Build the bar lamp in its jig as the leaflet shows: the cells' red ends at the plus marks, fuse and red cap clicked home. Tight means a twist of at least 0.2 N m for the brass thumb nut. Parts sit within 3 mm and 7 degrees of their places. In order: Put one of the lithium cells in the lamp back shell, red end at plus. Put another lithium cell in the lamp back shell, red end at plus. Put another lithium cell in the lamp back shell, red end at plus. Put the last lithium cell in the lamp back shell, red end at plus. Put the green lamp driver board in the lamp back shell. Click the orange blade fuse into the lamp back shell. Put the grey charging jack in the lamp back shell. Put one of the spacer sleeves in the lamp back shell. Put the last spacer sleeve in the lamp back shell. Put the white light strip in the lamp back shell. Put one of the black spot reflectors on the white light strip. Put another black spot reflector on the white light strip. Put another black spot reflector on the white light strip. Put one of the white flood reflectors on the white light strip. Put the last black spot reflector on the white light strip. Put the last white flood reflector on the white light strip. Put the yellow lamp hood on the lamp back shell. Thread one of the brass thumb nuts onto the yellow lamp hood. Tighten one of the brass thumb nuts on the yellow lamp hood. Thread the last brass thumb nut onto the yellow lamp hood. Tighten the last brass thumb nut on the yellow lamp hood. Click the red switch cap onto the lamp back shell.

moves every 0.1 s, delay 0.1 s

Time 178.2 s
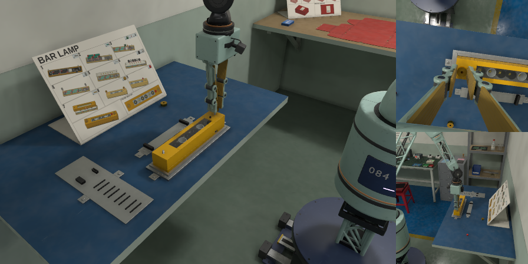C534 R515629481500600500439500421025e575443470

R499505500
R500505500
R500505500
R500500500
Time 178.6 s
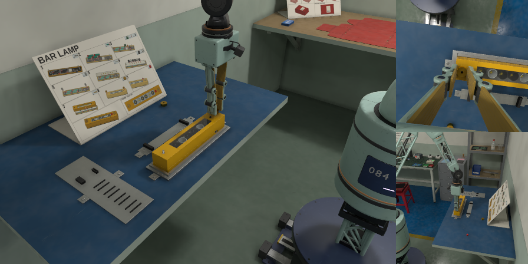C534 R515631481501600500439500421025e573444470

hold
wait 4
R500500500500503500500
R500500500500517500500
R500500500500532500500
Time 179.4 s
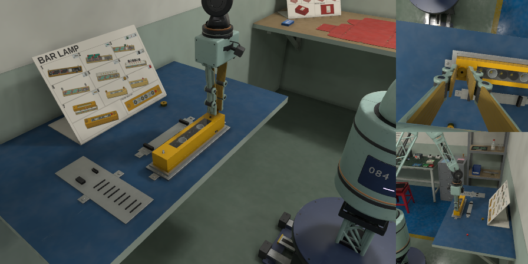C534 R515631481501600500438500422025e573444470

R500500500500539500500
R500500500500539500500
R500500500500539500500
R500500500500539500500
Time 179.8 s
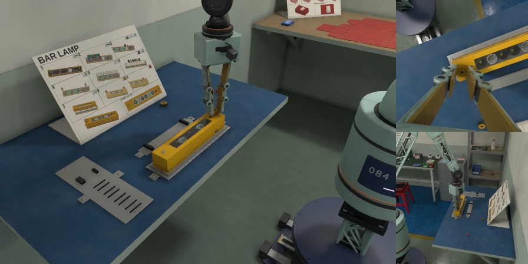C534 R514631481501600500406500466025e573444471

R500500500500539500500
R500500500500539500500
R500500500500540499500
R500500500500540499500
